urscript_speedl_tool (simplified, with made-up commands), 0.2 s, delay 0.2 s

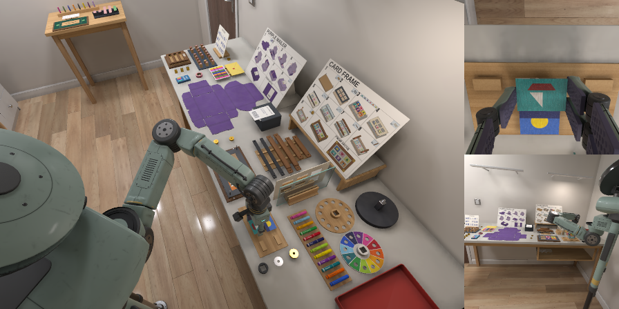R 53 873 377, 0 100 0, -37 0 93, 55. Base. Camera 920, -3 77 63, 100 4 0

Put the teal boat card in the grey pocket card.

speedl(in_tool([-0.001, 0.163, -0.042, 0.00, -0.01, 0.00]), a=5)
rq_move(146)
set_base([0.000, 0.000, 0.00])
